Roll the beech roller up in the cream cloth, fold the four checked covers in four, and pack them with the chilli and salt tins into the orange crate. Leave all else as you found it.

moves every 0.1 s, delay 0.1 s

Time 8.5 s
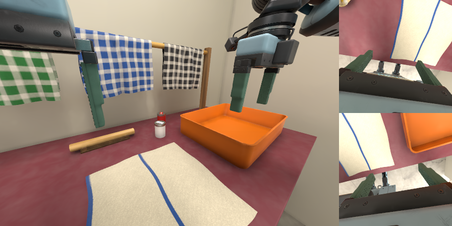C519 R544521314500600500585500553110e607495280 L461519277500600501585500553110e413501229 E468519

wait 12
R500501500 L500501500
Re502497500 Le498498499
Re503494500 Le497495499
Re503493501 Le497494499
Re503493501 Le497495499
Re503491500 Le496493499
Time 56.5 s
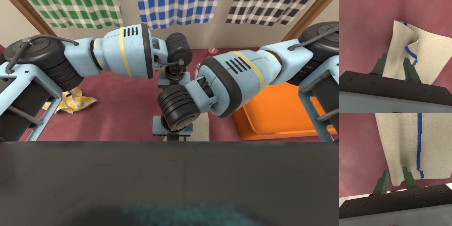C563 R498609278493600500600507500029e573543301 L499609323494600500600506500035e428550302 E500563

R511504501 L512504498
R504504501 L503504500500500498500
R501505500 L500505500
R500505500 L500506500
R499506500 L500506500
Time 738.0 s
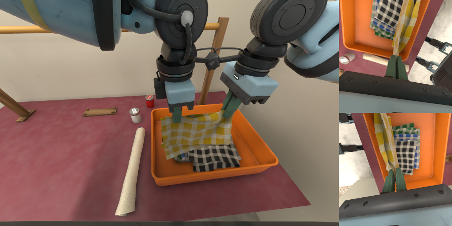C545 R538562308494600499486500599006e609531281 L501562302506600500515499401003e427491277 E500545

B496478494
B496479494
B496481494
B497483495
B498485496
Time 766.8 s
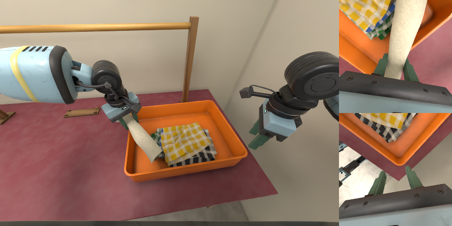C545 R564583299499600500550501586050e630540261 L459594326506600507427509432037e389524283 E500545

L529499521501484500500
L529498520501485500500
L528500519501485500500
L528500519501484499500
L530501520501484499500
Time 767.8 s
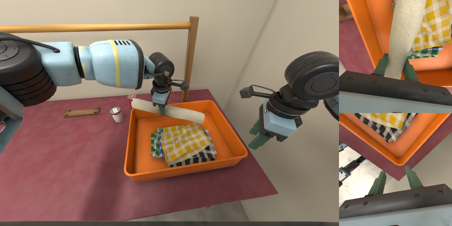C545 R564583299499600500550501586050e630540260 L491595348501599512478512403037e427526297 E500545

L526503518502485500500
L523504517501485500500
L518504514501484499500
L513505511502485499500
L508508509502490500500
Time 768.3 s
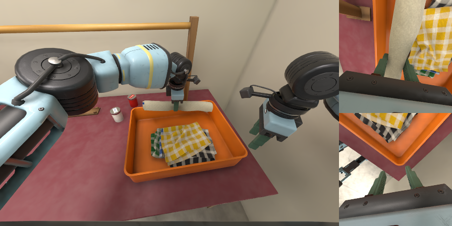C545 R564583299499600500550501586050e630540260 L504598358499599515510515402037e449534297 E500545

L505513508502496500500
L504520507
L503526506501499500500
L502532504502499500500
L502534503
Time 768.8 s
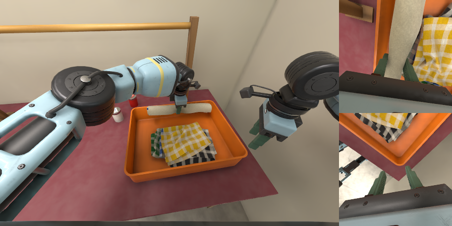C545 R564583299499600500550501586050e630540260 L506610361498598518514518403037e455542297 E500545

L501528501501500500500
L501520501
L500509501
L500503500
hold
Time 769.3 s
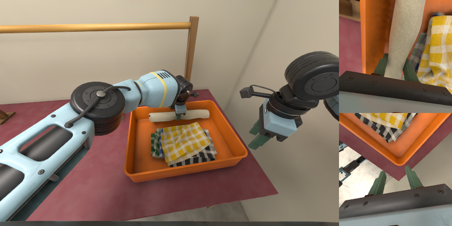C545 R564583299499600500550501586050e630540260 L507619362498598518514519403037e457548297 E500545

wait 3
L500500500
L500504500
L500509500
L500513501
L500515501
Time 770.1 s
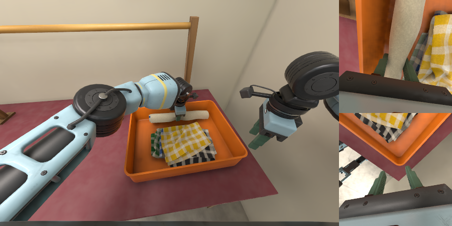C545 R564583299499600500550501586050e630540260 L506623362497598518514519403037e458551296 E500545

L500514500
L501510500
L501507500
L500506500
L500504499
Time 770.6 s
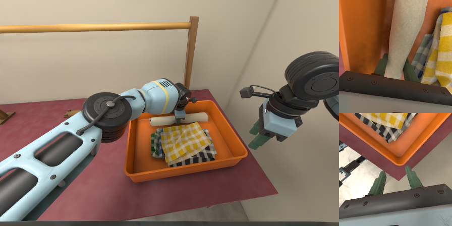C545 R564583299499600500550501586050e630540260 L507628363498598519514519403037e460555296 E500545

L500504499
hold
hold
hold
L500503499500500500510
L500501500500500500516
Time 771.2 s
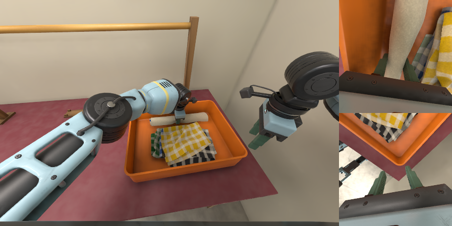C545 R564583299499600500550501586050e630540261 L507628363498598519514519403038e460555296 E500545

L499499501
L500497500500500500507
L500497499
L500497500
L500496500
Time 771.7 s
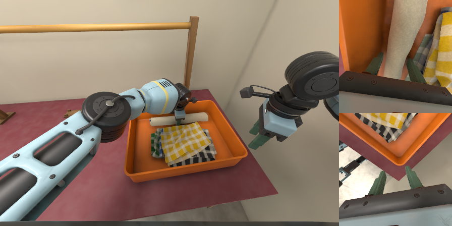C545 R564583299499600500550501586050e630540260 L507628362498598519514519403060e459554296 E500545

L500494499
L500490499
L500487498
L500484498
L500481498
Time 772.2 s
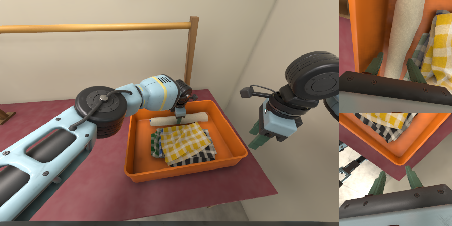C545 R564583299499600500550501586050e630540260 L507623362498598519514519403060e458551297 E500545

L499480497499500500500
L498478496498501500500
L495475496498502500500
L492472496498502500503e490478502
L488470495498502500500
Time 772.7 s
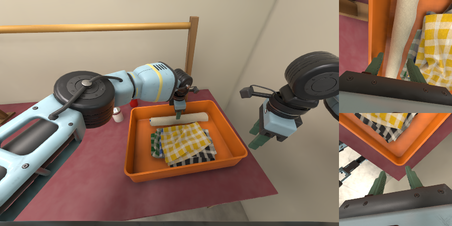C545 R564583299499600500550501586050e630540260 L505610360498599517513517402060e453543298 E500545

L486469495498502500500
L488473496498501500500
L492481497498501501500
L496491498
hold
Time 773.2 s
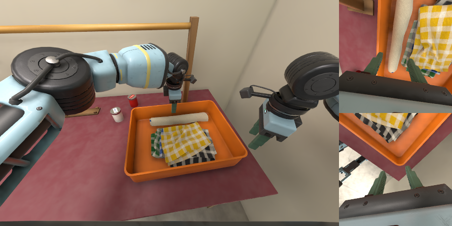C545 R564583299499600500550501586050e630540260 L500597358498599514510514401063e446532298 E500545

L500500500
hold
L498500500
L489500501499501499500
L476500504499501499505
L463500506498502500500
L455500506497503500504
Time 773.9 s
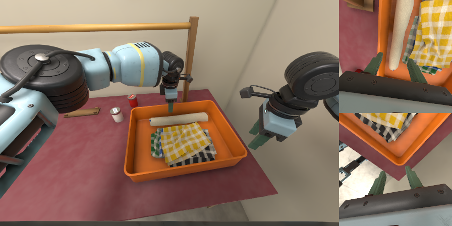C545 R564583299499600500550501586050e630540260 L494597358499599513509513401067e441531298 E500545

L452500506497503500500
L452500506497503500503
L453500506497503500500
L453500506497503500503
L453501505497502500500
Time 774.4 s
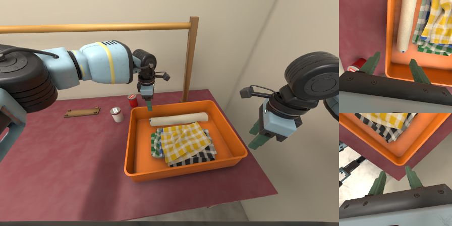C545 R564583299499600500550501586050e630540260 L469597361499600508503508400074e423531298 E500545

L451502505497501500500
L449504506498501500500
L447506507498501500503
L447508506
L450509505498500500500
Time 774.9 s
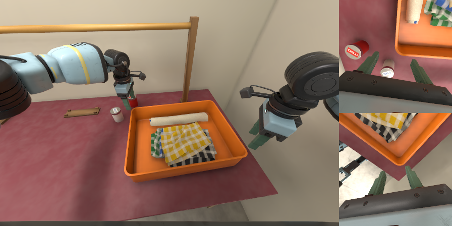C545 R564583299499600500550501586050e630540260 L439599365500600503500503400080e406535294 E500545

L457511504
L466513504498501500500
L477514503
L487515501
L493514500
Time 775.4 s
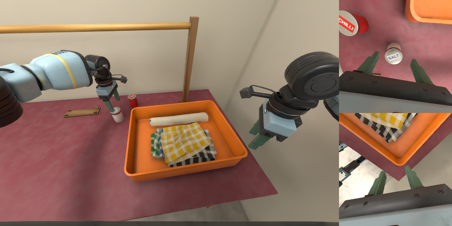C545 R564583299499600500550501586050e630540260 L421606366501600500499500400080e401540293 E500545

L497511500
L499506500
hold
hold
hold
L500506501e503500501
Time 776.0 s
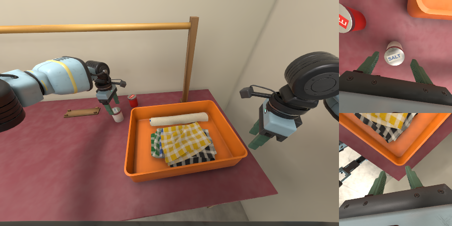C545 R564583299499600500550501586050e630540260 L419609366500600500499500400080e401542293 E500545

L500513501
L500519500
L500524500
L499526501
L499525501500500500497
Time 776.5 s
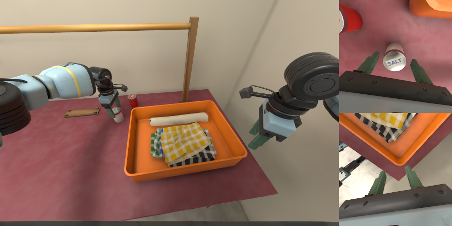C545 R564584299499600500550501586050e630540261 L419617367500600500499500400080e402546294 E500545

L499519500
L499513500
L500507500
hold
hold
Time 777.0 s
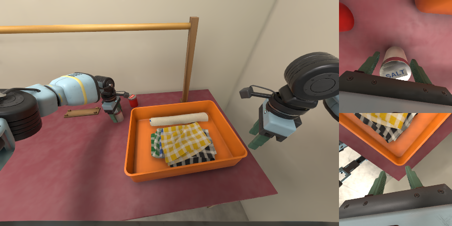C545 R564583299499600500550501586050e630540260 L419626367500600500500500400077e404551295 E500545

L500499500500500500495
hold
L500500500500500500495
hold
L500500500500500500495
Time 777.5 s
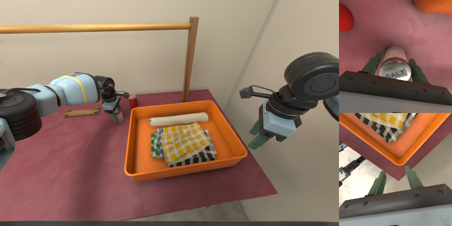C545 R564583299499600500550501586050e630540260 L419626367500600500499500400069e404551295 E500545

hold
L500500500500500500495
hold
L500500500500500500495
hold
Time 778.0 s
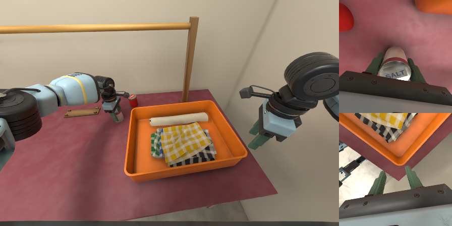C545 R564583299499600500550501586050e630540260 L419626367500600500499500400059e404551295 E500545

L500500500500500500495
hold
L500500500500500500495
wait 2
L500494500
L500487500
L500479500
L501473499
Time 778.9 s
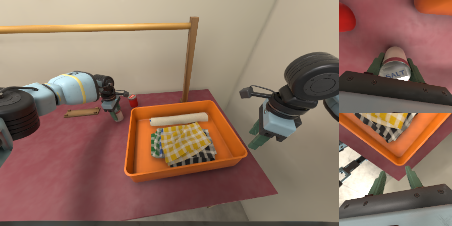C545 R564583299499600500550501586050e630540260 L419624367500600500499500400055e403549294 E500545

L502465498
L504461496
L507458493
L511458490
L515468487
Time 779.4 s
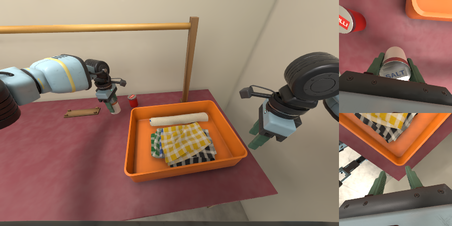C545 R564583299499600500550501586050e630540260 L421603365500600500500500400055e399536291 E500545

L518481484499499500500
L525491479499497500500e495485495
L533495475500497500500e498484495
L540496471500497500500
L542498468500497500500
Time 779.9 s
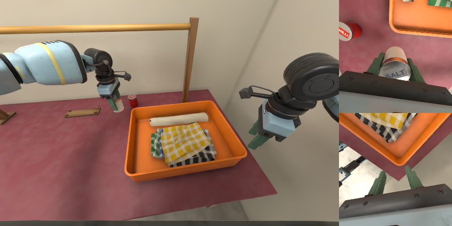C545 R564584300499600500550501586050e630540261 L433596356500600500503500400055e397530289 E500545

L541497468500497500500
L538498468500497500500
L533501469499497499500
L528505470499497499500
L524511471
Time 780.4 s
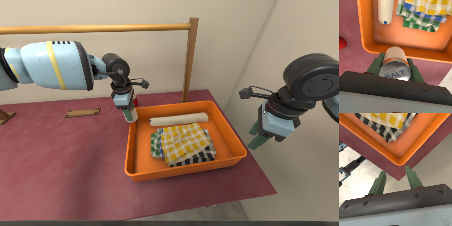C545 R564584300499600500550501586050e630540261 L454596339500600500508500400055e398525289 E500545

L521516472500498500500
L516520477500497500500e507500503
L511522484
L506522491
L503521497500499500500
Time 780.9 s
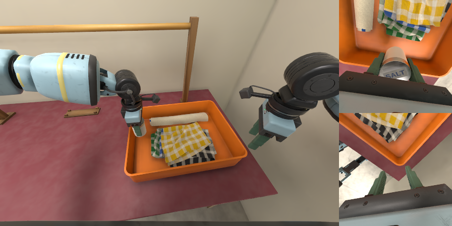C545 R564583299499600500550501586050e630540261 L464604325500600500513500401055e401524290 E500545

L501523499
L500523499
L500519499
L500513500
L500507500
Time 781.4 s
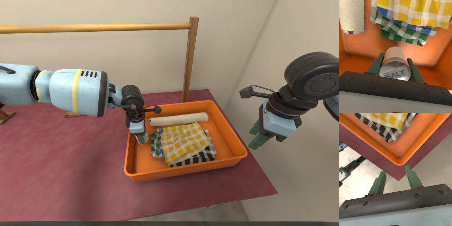C545 R564583299499600500550501586050e630540260 L465617324500600500514500401055e403531292 E500545

L500502500
hold
hold
L500503500
L499507500
L499510500
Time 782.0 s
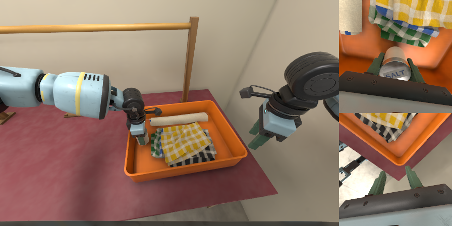C545 R564583299499600500550501586050e630540260 L465618324500600500514500401055e403531293 E500545

L499511500
L500510500
L500507499
L500505500
L500504500
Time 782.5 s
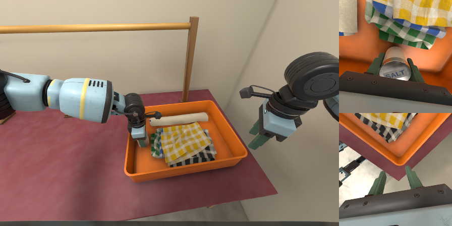C545 R564583299499600500550501586050e630540260 L464623324500600500514500401055e404534293 E500545

L500503500
hold
L500500500
hold
hold
L500500500500500499511
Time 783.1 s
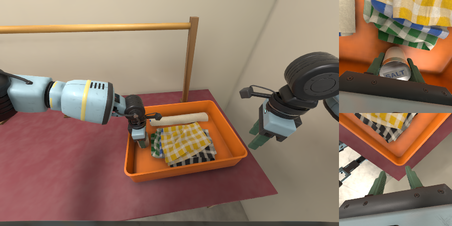C545 R564583299499600500550501586050e630540260 L464625324500600500514500401055e404535294 E500545

hold
hold
hold
L500501500500500501512
hold
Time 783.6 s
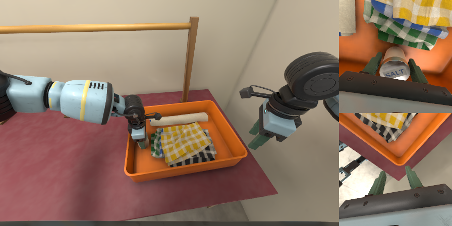C545 R564583299499600500550501586050e630540260 L464625324500600500514500401073e403535293 E500545

L500500500
hold
L500496500
L500491500
L500483500500501500500
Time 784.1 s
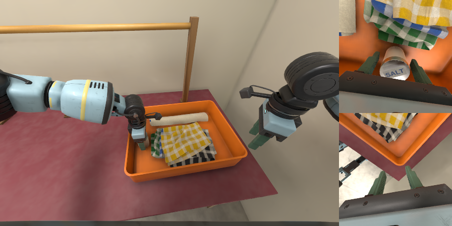C545 R564583299499600500550501586050e630540260 L464624324500600500514500401078e404535293 E500545

L500477500
L499473500500501500503
L499473500e497485495
L495472502500504500500e494484493
L489469506500509500500e490485491
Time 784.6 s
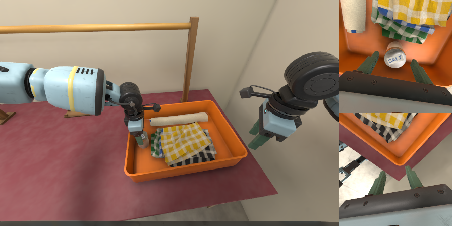C545 R564583299499600500550501586050e630540260 L464611324500600500511500401081e402529291 E500545

L480472508499513500500
L473480510499515500500
L467491510500515500500
L465497509500515500500
L461500508500515500500
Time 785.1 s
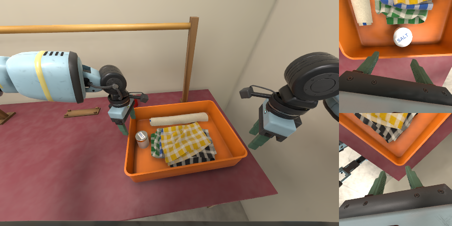C545 R564583299499600500550501586050e630540260 L451600329500600500486500401081e393525286 E500545

L458502507500515500500
L461502506500513500500
L469502504500510500500
L481502503500506500500
L492501501
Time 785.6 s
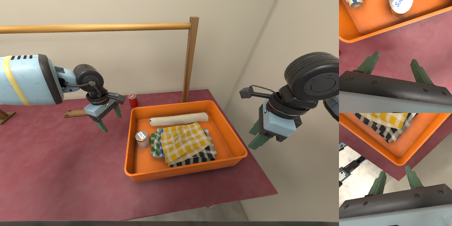C545 R564583299499600500550501586050e630540260 L432601332500600500464500407081e381529278 E500545

L499500500500501501500
hold
hold
L500500500 B502502498
B508508491
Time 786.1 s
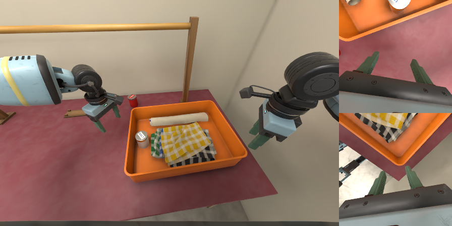C545 R564583299499600500550501586050e630540261 L431601332500600500462499407081e380529278 E500545

B517517481
B525524473
B530528469
B530528468
B526525471
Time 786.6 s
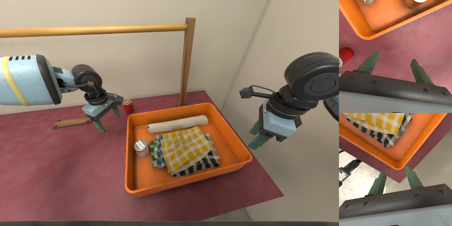C545 R564583299499600500550501586050e631540260 L431601332500600500462499407081e381529274 E500545

B520519478
B512511487
hold
R502500498500500500500
hold
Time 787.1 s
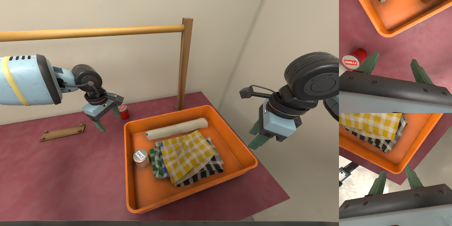C545 R564583299499600500550501586050e630540260 L431601332500600499462499407081e380529277 E500545

hold
hold
hold
hold
hold
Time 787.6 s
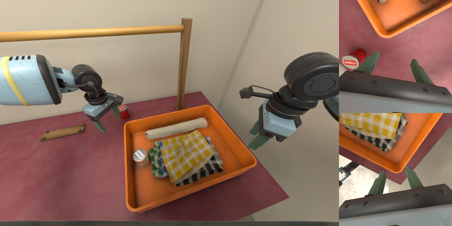C545 R564583299499600500550501586050e630540260 L431601332500600500462499407081e380529277 E500545

L499501510
L498503522500500500503
L497504532
L497505538
L497506539500501500500
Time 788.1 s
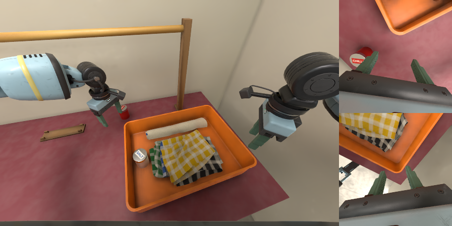C545 R564583299499600500550501586050e630540261 L430602342500600499463499407084e384531281 E500545

L497507537
L497506534
L497507531
L497507529
L497508527
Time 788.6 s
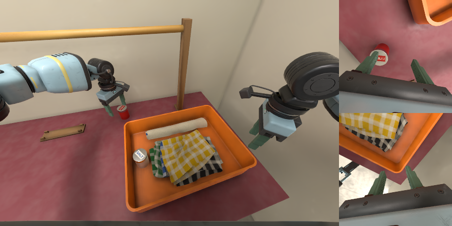C545 R564583299499600500550501586050e630540261 L428606361500600499462499408084e397537291 E500545

L497508525
L498508522
L499506516
L499504510
L499502505
